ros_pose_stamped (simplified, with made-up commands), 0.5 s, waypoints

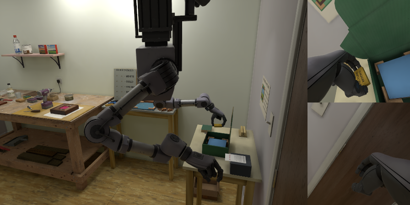R 238 -349 222, 40 -15 -91, 85 -31 42, 28, tips 15 26 125, 22 68 125, 5 68 125, -11 40 66, -27 38 59. L 412 373 131, 1 -2 -100, -100 3 -1, 51, tips 15 -12 124, 23 -78 125, 5 -78 125, -12 -43 56, -28 -40 51. Base. Camera 70 -1099 811, -8 94 -32, 100 8 -4
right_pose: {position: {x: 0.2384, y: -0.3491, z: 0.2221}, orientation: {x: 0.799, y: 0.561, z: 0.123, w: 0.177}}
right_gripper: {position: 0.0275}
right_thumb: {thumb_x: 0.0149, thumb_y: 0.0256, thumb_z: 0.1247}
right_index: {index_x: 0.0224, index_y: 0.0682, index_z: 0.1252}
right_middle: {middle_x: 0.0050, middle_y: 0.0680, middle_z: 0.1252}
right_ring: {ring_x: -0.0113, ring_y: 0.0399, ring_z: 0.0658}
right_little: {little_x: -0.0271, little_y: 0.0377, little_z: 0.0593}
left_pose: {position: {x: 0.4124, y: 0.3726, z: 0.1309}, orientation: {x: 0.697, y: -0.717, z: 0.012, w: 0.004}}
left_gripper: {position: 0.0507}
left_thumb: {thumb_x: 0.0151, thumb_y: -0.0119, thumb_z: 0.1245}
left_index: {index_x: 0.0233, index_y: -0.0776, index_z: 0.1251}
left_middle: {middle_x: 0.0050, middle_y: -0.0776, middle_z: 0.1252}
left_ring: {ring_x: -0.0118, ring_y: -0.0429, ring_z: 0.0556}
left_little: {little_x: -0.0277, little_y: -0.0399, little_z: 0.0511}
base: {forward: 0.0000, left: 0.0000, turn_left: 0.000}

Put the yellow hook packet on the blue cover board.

right_pose: {position: {x: 0.2385, y: -0.3493, z: 0.2222}, orientation: {x: 0.799, y: 0.561, z: 0.123, w: 0.178}}
right_gripper: {position: 0.0279}
right_thumb: {thumb_x: 0.0150, thumb_y: 0.0256, thumb_z: 0.1248}
right_index: {index_x: 0.0223, index_y: 0.0683, index_z: 0.1252}
right_ring: {ring_x: -0.0114, ring_y: 0.0401, ring_z: 0.0659}
right_little: {little_x: -0.0271, little_y: 0.0377, little_z: 0.0594}
left_pose: {position: {x: 0.3878, y: 0.2700, z: 0.1469}, orientation: {x: 0.607, y: -0.794, z: 0.005, w: 0.008}}
left_gripper: {position: 0.0362}
left_thumb: {thumb_x: 0.0161, thumb_y: -0.0236, thumb_z: 0.1234}
left_index: {index_x: 0.0224, index_y: -0.0719, index_z: 0.1243}
left_middle: {middle_x: 0.0050, middle_y: -0.0715, middle_z: 0.1240}
left_ring: {ring_x: -0.0116, ring_y: -0.0421, ring_z: 0.0563}
left_little: {little_x: -0.0275, little_y: -0.0400, little_z: 0.0510}
base: {forward: -0.0001, left: 0.0001, turn_left: 0.000}
